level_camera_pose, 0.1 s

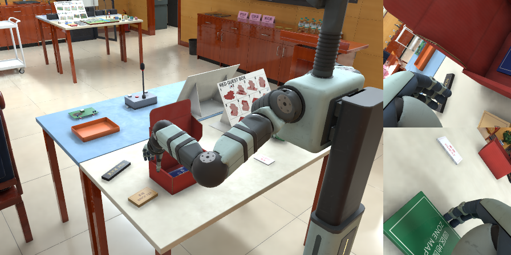R 481 829 1584, 0 100 -1, -75 0 -66, 68, tips 13 0 105, 20 80 105, 5 81 105, -9 34 53. L -122 681 1046, -5 100 8, 42 10 -90, 60, tips 12 -3 105, 17 -75 106, 3 -75 105, -11 -76 102. Base. Camera 1629, 1 45 89, 100 -2 0
R620707646500600499425500434068t500500500i500500500m500500500r500500500 L469670511495600508542510410060t500500500i500500500m500500500r500500500 B500500500

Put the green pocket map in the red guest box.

R620703646500600499425500434064t500502500i500497500 Li500501500m500501501
